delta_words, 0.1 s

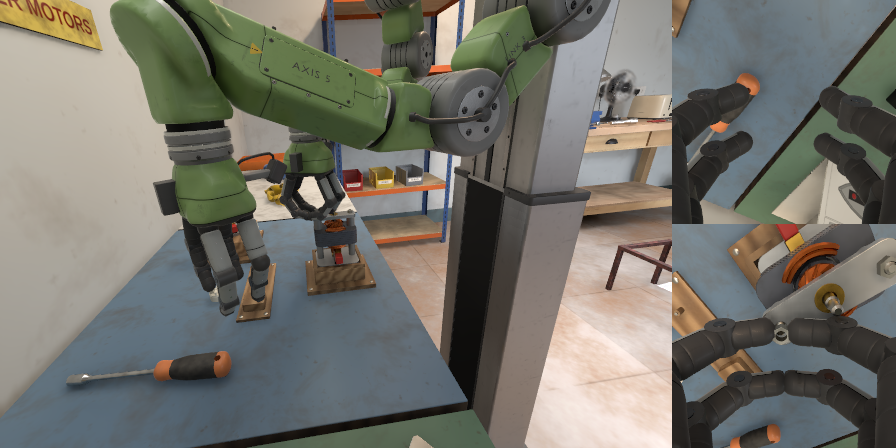R -56 209 561, 0 100 0, 92 0 -40, 5, tips 19 -12 131, 18 10 131, -18 6 129, -18 -6 129. L -135 193 306, 0 100 1, 63 0 -77, 45, tips 18 30 146, 18 -31 147, -18 -30 146, -18 30 147. Base. Camera 1174, -2 37 93, 100 6 0

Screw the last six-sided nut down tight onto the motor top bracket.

R left 1 down 5 near 1 tipaway 0 close 5t500504498i500493496m500496498r500504498 L right 0 close 1t500499500i500501500m500501500r500500500 B500500500
